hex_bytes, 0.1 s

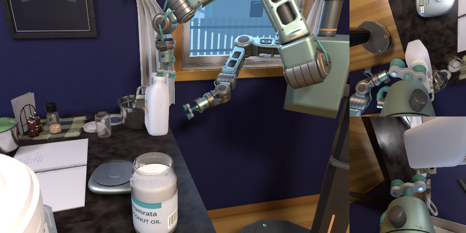R 50 403 1058, -88 38 -28, -36 -92 -13, 40. L -31 214 920, 1 100 -1, -95 1 31, 0. Camera 510, 0 37 93, 100 0 0

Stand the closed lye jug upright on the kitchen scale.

8077EE7AB8ED8057F200096D82C7FD800800801FFF
